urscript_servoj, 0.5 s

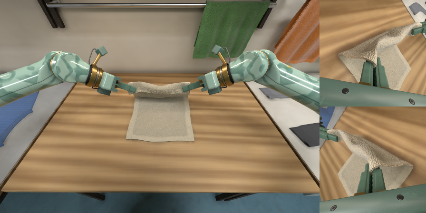R joints 89 50 -69 105 -100 58 -9, 605 -101 120, 29 73 -62, 72 -59 -36, 3. L joints 95 51 -78 105 -94 52 -9, 608 106 115, 30 -73 -62, -72 -60 36, 3. Torso joints 150. Base. Head 0 48. Camera 238 0 427, 67 0 -74, 0 -100 0
servoj([1.5494, 0.8647, -1.1979, 1.8362, -1.7400, 1.0040, -0.1555]) # right
rq_move(249) # right
servoj([1.6562, 0.8928, -1.3534, 1.8283, -1.6470, 0.9031, -0.1515]) # left
rq_move(248) # left
set_torso([0.150])
set_base([0.000, 0.000, 0.0000])
set_head([0.0002, 0.8384])

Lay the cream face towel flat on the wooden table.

servoj([1.5156, 0.9171, -1.2177, 1.9281, -1.7043, 1.0780, -0.0580]) # right
rq_move(255) # right
servoj([1.6366, 0.9330, -1.3793, 1.9240, -1.6332, 0.9781, -0.0297]) # left
rq_move(255) # left
set_base([0.000, 0.000, 0.0001])
